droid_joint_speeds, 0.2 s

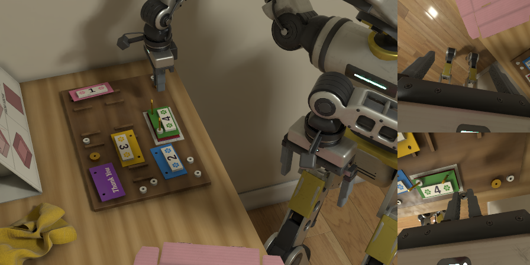R joints 20 133 -57 120 -63 48 23, 210 -507 95, 0 -1 -100, -53 -85 1, 15. L joints 112 22 -85 95 -68 101 -105, 401 49 268, 0 0 -100, 0 -100 0, 110. Torso joints 352. Base. Camera 1176 400 1159, -57 -46 -68, -63 77 1

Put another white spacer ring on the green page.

[-0.26, -0.15, 0.57, -0.07, 0.00, 0.19, 0.36, 0.89, 0.00, 0.00, 0.00, 0.01, 0.00, 0.00, 0.00, 0.00, 0.000, 0.000, 0.000, 0.00]
